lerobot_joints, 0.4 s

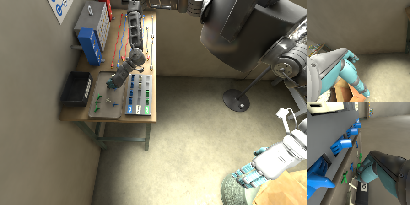R joints 79 62 -106 117 0 -52 37, 595 -278 24, 61 -51 -61, 70 71 11, 0, tips 14 38 124, 17 52 126, 6 44 68, -10 41 60. L joints -11 70 33 133 69 -87 30, 424 393 187, 0 0 -100, -100 0 0, 96, tips 15 12 123, 21 -106 124, 4 -106 125, -13 -107 122. Torso joints 261. Camera 731 234 700, -35 -36 -87, -78 62 5
{"right_j1.pos": 79.3, "right_j2.pos": 62.4, "right_j3.pos": -106.1, "right_j4.pos": 116.9, "right_j5.pos": -0.2, "right_j6.pos": -52.4, "right_j7.pos": 36.9, "right_grip.pos": 0, "right_thumb_x.pos": 14.0, "right_thumb_y.pos": 38.0, "right_thumb_z.pos": 123.9, "right_index_x.pos": 16.9, "right_index_y.pos": 51.6, "right_index_z.pos": 125.7, "right_middle_x.pos": 6.2, "right_middle_y.pos": 44.3, "right_middle_z.pos": 68.3, "right_ring_x.pos": -9.9, "right_ring_y.pos": 41.0, "right_ring_z.pos": 60.0, "left_j1.pos": -11.3, "left_j2.pos": 70.0, "left_j3.pos": 32.9, "left_j4.pos": 132.6, "left_j5.pos": 68.8, "left_j6.pos": -86.7, "left_j7.pos": 29.9, "left_grip.pos": 100, "left_thumb_x.pos": 15.0, "left_thumb_y.pos": 12.0, "left_thumb_z.pos": 123.1, "left_index_x.pos": 21.1, "left_index_y.pos": -105.6, "left_index_z.pos": 124.2, "left_middle_x.pos": 4.0, "left_middle_y.pos": -106.2, "left_middle_z.pos": 125.3, "left_ring_x.pos": -12.6, "left_ring_y.pos": -106.9, "left_ring_z.pos": 121.5, "t1.pos": 260.8}

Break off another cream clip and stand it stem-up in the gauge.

{"right_j1.pos": 80.7, "right_j2.pos": 62.9, "right_j3.pos": -105.4, "right_j4.pos": 119.0, "right_j5.pos": 2.6, "right_j6.pos": -53.6, "right_j7.pos": 34.8, "right_grip.pos": 1, "right_thumb_x.pos": 18.1, "right_thumb_y.pos": 47.6, "right_thumb_z.pos": 120.9, "right_index_x.pos": 18.1, "right_index_y.pos": 42.8, "right_index_z.pos": 122.7, "right_middle_x.pos": 6.2, "right_middle_y.pos": 44.3, "right_middle_z.pos": 65.4, "right_ring_x.pos": -9.9, "right_ring_y.pos": 42.4, "right_ring_z.pos": 57.6, "left_j1.pos": -11.3, "left_j2.pos": 70.1, "left_j3.pos": 32.9, "left_j4.pos": 132.6, "left_j5.pos": 68.8, "left_j6.pos": -86.7, "left_j7.pos": 30.0, "left_grip.pos": 100, "left_thumb_x.pos": 15.0, "left_thumb_y.pos": 12.0, "left_thumb_z.pos": 123.1, "left_index_x.pos": 21.1, "left_index_y.pos": -105.6, "left_index_z.pos": 124.2, "left_middle_x.pos": 4.0, "left_middle_y.pos": -106.2, "left_middle_z.pos": 125.3, "left_ring_x.pos": -12.6, "left_ring_y.pos": -106.9, "left_ring_z.pos": 121.5, "t1.pos": 260.5}
